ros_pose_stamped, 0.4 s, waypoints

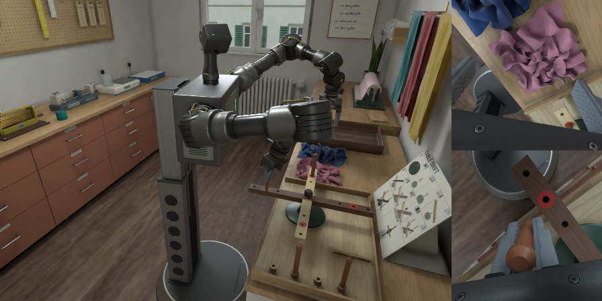R 304 -112 184, -25 16 -96, 55 83 -1, 15. L 551 350 271, 0 0 -100, 61 -79 0, 110. Base. Camera 353 -1089 789, -19 87 -45, 98 22 0
right_pose: {position: {x: 0.3037, y: -0.1123, z: 0.1839}, orientation: {x: -0.287, y: -0.947, z: -0.040, w: 0.142}}
right_gripper: {position: 0.0150}
left_pose: {position: {x: 0.5512, y: 0.3500, z: 0.2714}, orientation: {x: 0.946, y: 0.323, z: 0.002, w: 0.001}}
left_gripper: {position: 0.1100}
base: {forward: 0.0000, left: 0.0000, turn_left: 0.000}

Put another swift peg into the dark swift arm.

right_pose: {position: {x: 0.2967, y: -0.0710, z: 0.1803}, orientation: {x: -0.284, y: -0.947, z: -0.043, w: 0.144}}
right_gripper: {position: 0.0000}
left_pose: {position: {x: 0.5506, y: 0.3501, z: 0.2713}, orientation: {x: 0.947, y: 0.323, z: 0.002, w: 0.001}}
